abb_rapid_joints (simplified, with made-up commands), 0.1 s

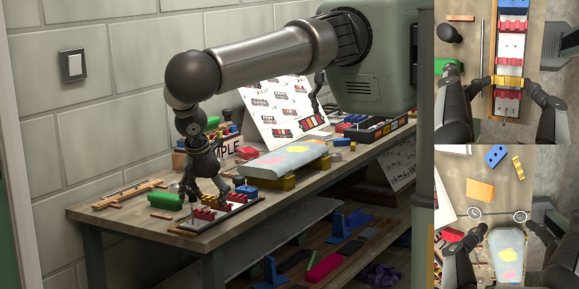R joints 127 75 -130 121 -81 5 -47, 409 -404 157, 1 1 -100, -100 -1 -1, 68, tips 0 -44 145, 23 102 129, 0 42 146, -23 103 129. L joints 75 78 -94 127 -57 -4 133, 394 264 63, 11 -35 -93, -99 1 -12, 52, tips 0 37 145, 23 -88 140, 0 -33 146, -23 -78 145. Torso joints 788. Base. Camera -563 1442 585, 60 -76 -25, -79 -60 -6
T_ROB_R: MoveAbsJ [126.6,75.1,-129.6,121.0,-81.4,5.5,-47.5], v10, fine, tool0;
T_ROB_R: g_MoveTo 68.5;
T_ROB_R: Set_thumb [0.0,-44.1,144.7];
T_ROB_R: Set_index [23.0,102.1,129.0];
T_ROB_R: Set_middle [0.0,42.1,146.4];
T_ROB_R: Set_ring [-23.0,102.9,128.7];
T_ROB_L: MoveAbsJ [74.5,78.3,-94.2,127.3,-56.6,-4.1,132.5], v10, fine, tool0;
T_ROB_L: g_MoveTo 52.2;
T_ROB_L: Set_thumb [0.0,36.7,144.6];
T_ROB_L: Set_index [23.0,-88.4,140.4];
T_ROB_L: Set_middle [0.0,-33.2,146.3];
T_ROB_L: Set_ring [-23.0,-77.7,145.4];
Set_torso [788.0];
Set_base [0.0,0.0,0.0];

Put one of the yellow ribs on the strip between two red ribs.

T_ROB_R: g_MoveTo 69.5;
T_ROB_R: Set_thumb [0.0,-44.4,144.7];
T_ROB_R: Set_index [23.0,101.9,129.6];
T_ROB_R: Set_middle [0.0,42.7,146.4];
T_ROB_R: Set_ring [-23.0,103.3,128.2];
T_ROB_L: MoveAbsJ [74.0,78.4,-94.4,127.3,-55.7,-4.9,131.9], v20, fine, tool0;
T_ROB_L: g_MoveTo 37.7;
T_ROB_L: Set_thumb [0.0,18.4,140.8];
T_ROB_L: Set_index [23.0,-89.4,139.4];
T_ROB_L: Set_middle [0.0,-8.8,139.9];
T_ROB_L: Set_ring [-23.0,-78.5,144.9];
